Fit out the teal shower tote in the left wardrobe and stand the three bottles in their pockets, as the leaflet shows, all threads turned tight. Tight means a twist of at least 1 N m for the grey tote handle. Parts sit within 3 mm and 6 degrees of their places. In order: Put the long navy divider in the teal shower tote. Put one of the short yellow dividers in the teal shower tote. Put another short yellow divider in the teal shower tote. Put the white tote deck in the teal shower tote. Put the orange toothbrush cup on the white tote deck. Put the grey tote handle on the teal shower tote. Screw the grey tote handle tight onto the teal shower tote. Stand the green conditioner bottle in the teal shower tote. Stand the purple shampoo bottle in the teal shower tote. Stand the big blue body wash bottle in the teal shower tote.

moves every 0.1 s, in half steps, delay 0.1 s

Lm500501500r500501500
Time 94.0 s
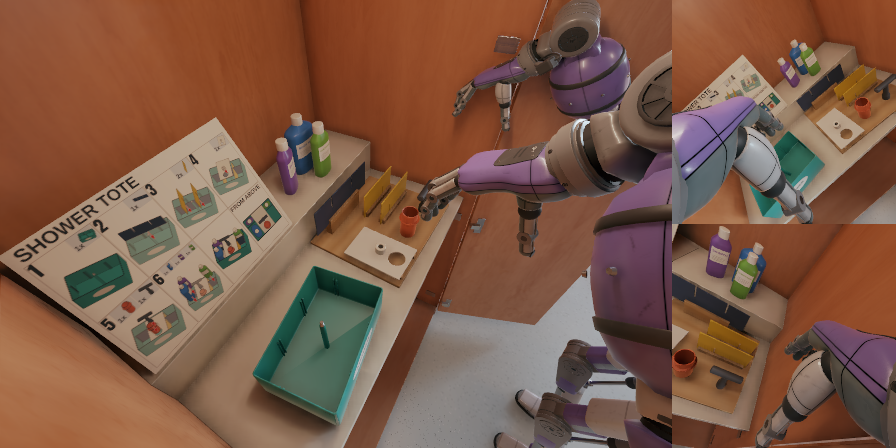C548 R576603416500600500427500568096t515488623i521606624m504606625r487607622e644609391 L539582316500600500574500432096t515512623i521394624m504394625r487393622e551574236

R499502498t500506501i500494501m500494500r500494500 L501502502t500494501i500506501m500506500r500506500
R496504495t500511501i500489501m500488500r500488500e505500505 L504504505t500489501i500511501m500512500r500512500
R496504495t500511501i500488501m500488500r500488500e506498507 L504504505t500489501i500512501m500512500r500512500
Rt500512500i500488500m500488500r500488500 Lt500487500i500512500m500512500r500512500
Rt500512500i500489500m500488500r500488500 Lt500488500i500512500m500512500r500512500
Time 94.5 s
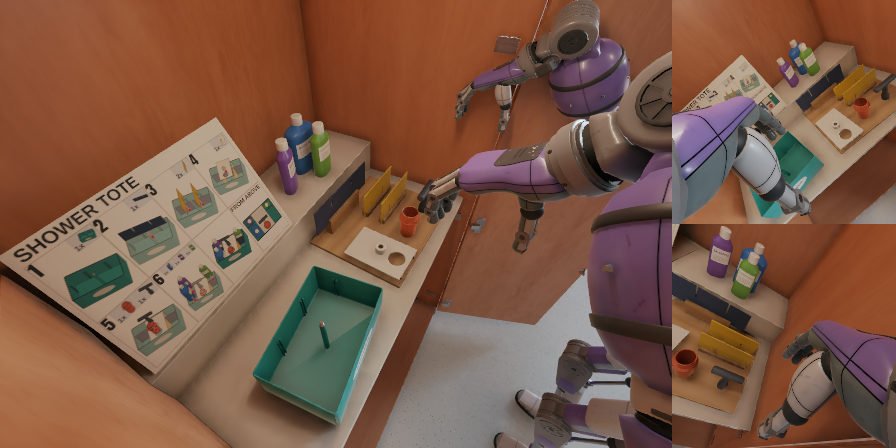C548 R575603415500600500427500568080t515499624i521594626m504595625r488595622e644609392 L540582317500600500574500432080t515501624i521406626m504406625r488405622e551574237

Rt500512500i500489500m500488500r500488500 Lt500488500i500511500m500512500r500512500
Rt500513500i500489500m500488500r500488500 Lt500487500i500511500m500512500r500512500
Rt500511500i500488500m500488500r500488500 L499500502t500489500i500512500m500512500r500512500
Rt500510500i500488500m500488500r500488500 L490498509502502501500t500490500i500512500m500512500r500512500
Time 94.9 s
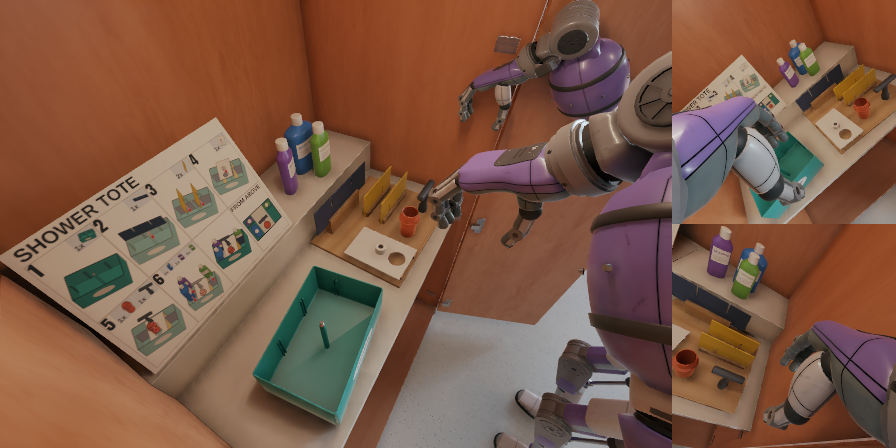C548 R575603415500600500427500568055t515512624i521582626m504582625r488582622e644609392 L540582317500600500574500432055t515488624i521419626m504418625r488418622e551574237

Rt500509500i500487500m500488500r500488500 L472494520507506502500t500491500i500513500m500512500r500512500e494518516
Rt500509500i500488500m500488500r500489500 L451488532511508503500t500491500i500511500m500512500r500511500e490532532
Rt500510500i500494500m500495500r500495500 L429488544516510506500t500490500i500506500m500505500r500505500e490544546
Rt500503500m500498500r500496500 L410492552519512507500t500501500m500501500r500504500e491550557
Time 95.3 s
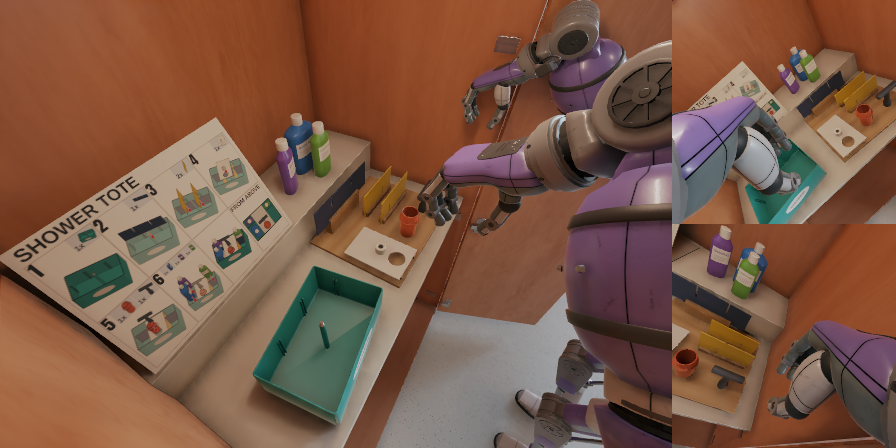C548 R575603415500600500427500568028t515523624i521566626m504567626r488567622e644609392 L534581321499600504571503430028t515476624i521434626m504433626r488433622e550578241

Rt501508498i500493498m500497499 L396510553517510508500t501491498i500507498m500503499e495560566
R499502498t500501500i500498500m500498500 L386528552515510508500t500499500i500502500m500502500e500566577
Rt500505499i500497499m500498499 L383552551511508509500t500494499i500503499m500502499e508570583
Rt501514496i500493498m500496499 L387582548505508509500t501485495i500507497m500504498e516572587
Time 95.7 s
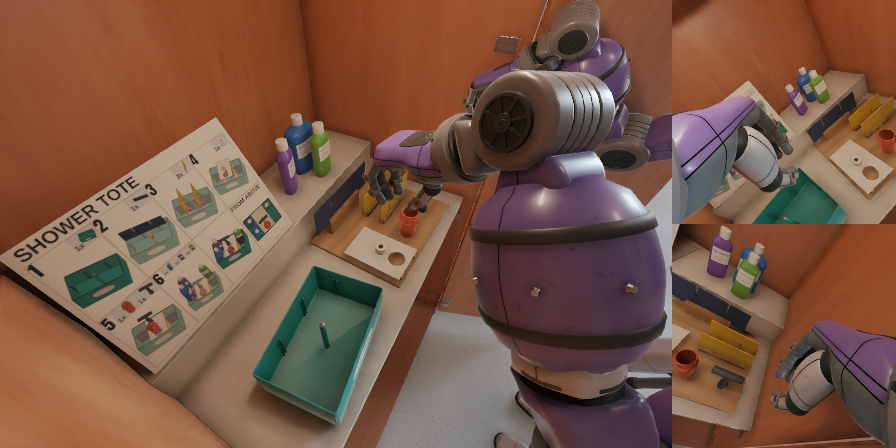C548 R575603415500600501427500568015t516531624i521560625m504563625r488563622e644609392 L514582332496599516565515426015t516469624i521440625m504437625r488437622e548589254

Rt500499500i500501500m500500501 L403610545498508507500t500501500i500499500m499500500e522568587
Rt500505498i500498499m500498499 L422626542493508504500t500494499i500503500m500502500e527562584
Rt499493503i500506502m500502501 L447634540488508503500t501491497i499505499m500503499e531552574
Rm500501500 L468632536485510500500t499504502i500496501m500499501e533544566
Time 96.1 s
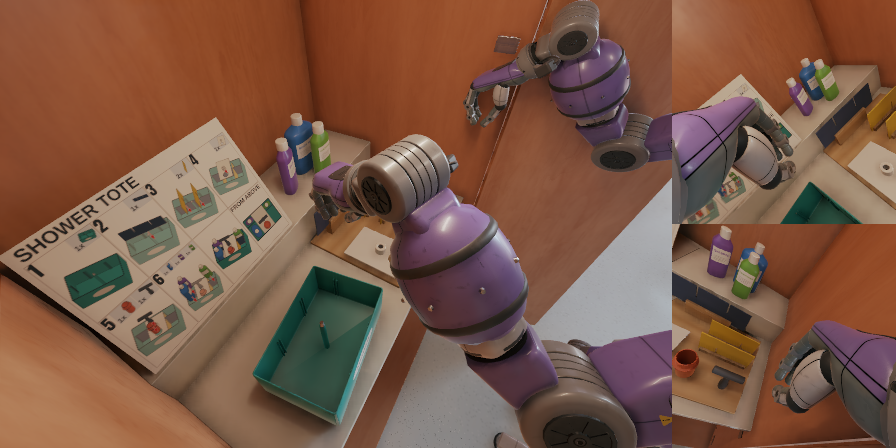C548 R575603415500600500427500568009t516536622i521558624m504561625r488563622e644609392 L492605343494599516559516421008t516464623i521442624m504439625r488437622e554605276

L487612528487510499500m500498501e529534552
L498588521490510501500e525526539
L502556514494506502500e517516522
L502522506496502501500e507506509
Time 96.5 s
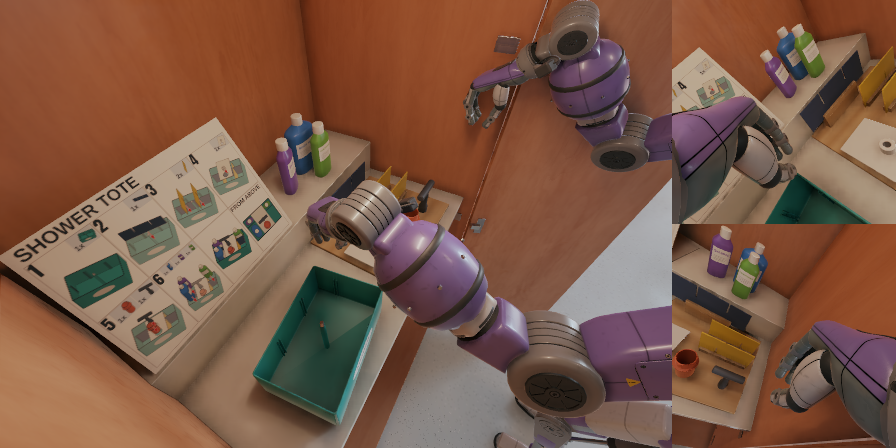C548 R575603415500600500427500568016t515532625i521562626m504562625r488563622e644609392 L490626348495600508553509416015t515468624i521438625m504438625r488437622e559610284

hold
L500500500
hold
hold
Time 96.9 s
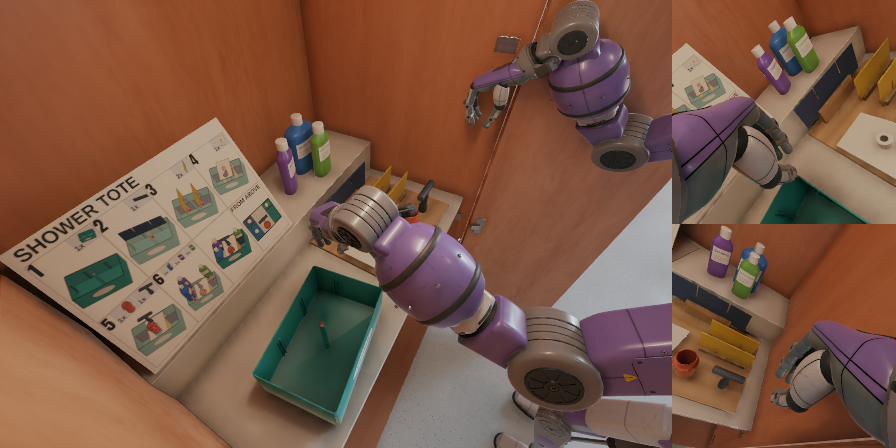C548 R575603415500600500427500568016t515532625i521562626m504562625r488563622e644609392 L490628348495600507553509415016t515468625i521438625m504438625r488437622e559610284

B504503503
B511510510
B520518518
B527525525
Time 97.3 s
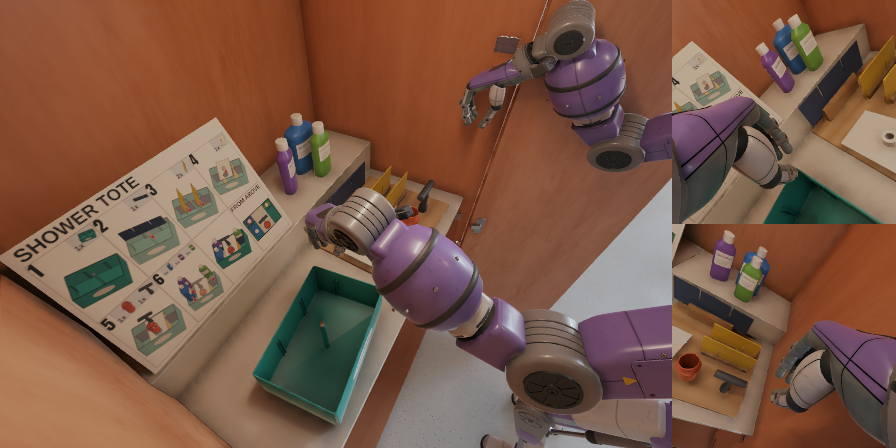C548 R571603414500600500425500567016t515532625i521562626m504562625r488563622e641609392 L487627346495600507554509416016t515468625i521438625m504438625r488437622e557610283

B533531530
B537535534
B539536536
B538536536
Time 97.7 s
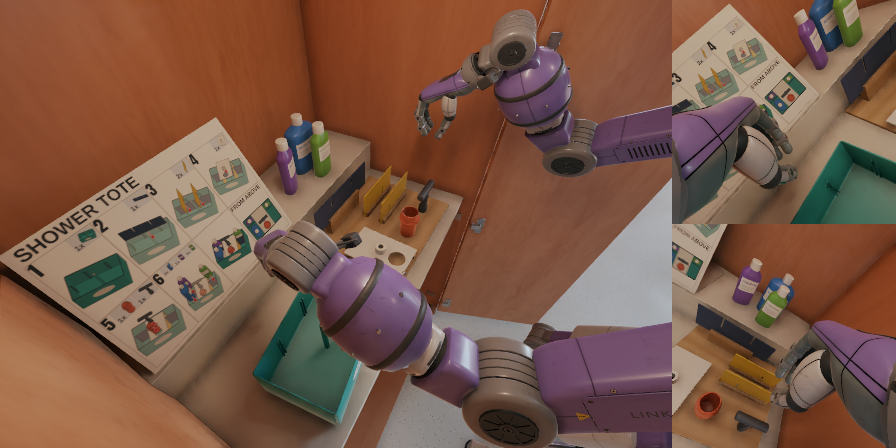C548 R538603403500600500419500559016t515532625i521562626m504562625r488563622e609609389 L461628327494600507562509422016t515468625i521438625m504438625r488437622e537610272

B535533533
B530528528
B524522521
B516514514
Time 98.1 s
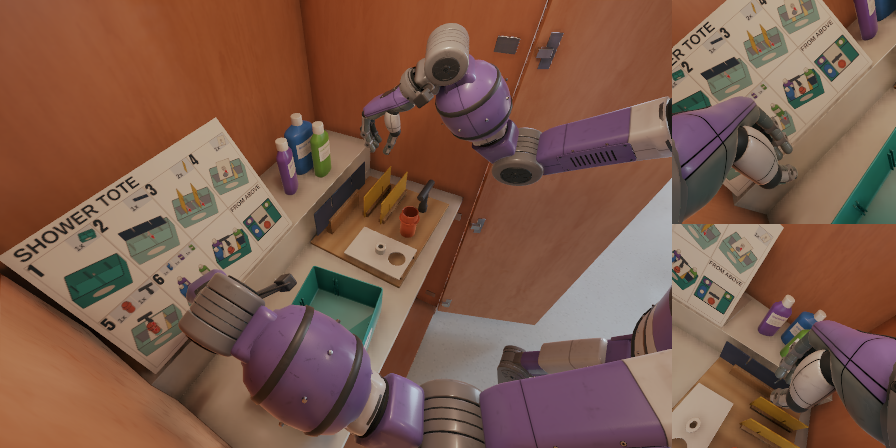C548 R511603392500600501415500552016t515532625i521562626m504562625r488563622e584609384 L441628310494600506568509428016t515468625i521438625m504438625r488437622e522610261

hold
hold
hold
hold
